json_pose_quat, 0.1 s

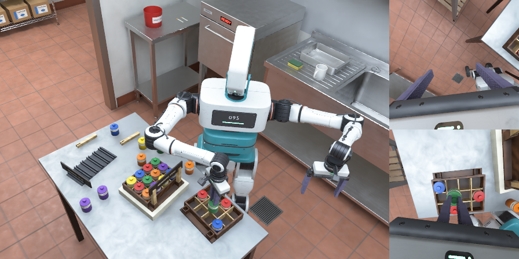R 462 -61 158, 0 -1 -100, -85 -53 1, 17. L 433 378 249, 0 0 -100, -1 -100 0, 128. Base. Camera 1325 -121 1406, -72 -4 -69, -9 100 4
{"right": {"position": [0.462, -0.061, 0.158], "rotation": [0.003, 0.874, -0.486, 0.000], "gripper": 0.017}, "left": {"position": [0.433, 0.378, 0.249], "rotation": [0.000, 1.000, -0.004, 0.001], "gripper": 0.128}, "base": [0.000, 0.000, 0.000]}

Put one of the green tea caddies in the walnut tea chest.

{"right": {"position": [0.451, -0.004, 0.162], "rotation": [0.000, 0.872, -0.490, 0.002], "gripper": 0.000}, "left": {"position": [0.432, 0.378, 0.249], "rotation": [0.001, 1.000, -0.004, 0.001]}}
